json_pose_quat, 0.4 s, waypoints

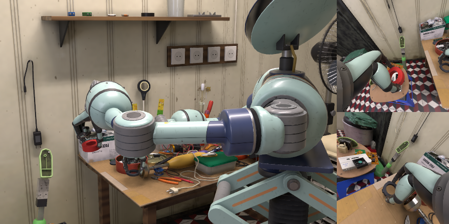R 586 -237 63, 3 20 -98, 98 -17 0, 29, tips 15 15 124, 15 73 126, 6 45 63, -10 42 56. L 650 -3 247, -8 -14 -99, -95 31 3, 35, tips 15 -13 124, 15 -82 125, 6 -45 63, -10 -43 56. Camera 104 1147 651, 23 -94 -23, -97 -24 0
{"right": {"position": [0.586, -0.237, 0.063], "rotation": [0.067, -0.762, -0.640, -0.078], "gripper": 0.029, "thumb": [0.015, 0.015, 0.124], "index": [0.015, 0.073, 0.126], "middle": [0.006, 0.045, 0.063], "ring": [-0.010, 0.042, 0.056]}, "left": {"position": [0.650, -0.003, 0.247], "rotation": [0.073, 0.586, -0.806, 0.034], "gripper": 0.035, "thumb": [0.015, -0.013, 0.124], "index": [0.015, -0.082, 0.125], "middle": [0.006, -0.045, 0.063], "ring": [-0.010, -0.043, 0.056]}}

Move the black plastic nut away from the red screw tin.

{"right": {"position": [0.577, -0.230, 0.017], "rotation": [0.068, -0.761, -0.641, -0.077], "gripper": 0.006, "thumb": [0.016, 0.033, 0.121], "index": [0.017, 0.055, 0.121], "ring": [-0.010, 0.043, 0.056]}, "left": {"rotation": [0.072, 0.587, -0.806, 0.034], "gripper": 0.020, "thumb": [0.016, -0.031, 0.122], "index": [0.017, -0.064, 0.123], "ring": [-0.010, -0.042, 0.056]}}
